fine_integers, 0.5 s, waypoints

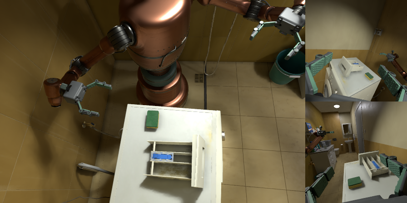R 284 -510 1129, 84 54 -7, 55 -82 14, 138. L 629 92 1266, 10 -99 -7, -99 -10 -2, 138. Camera 763 -518 1954, -36 18 -91, 65 75 -11
28375,-50956,112950,-19713,-7431,-19191,13800,62936,9198,126605,13312,-12216,12580,13800

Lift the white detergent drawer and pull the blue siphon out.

29529,-50787,112203,-20008,-7564,-18753,9433,62538,7351,125851,13422,-12635,12322,9307
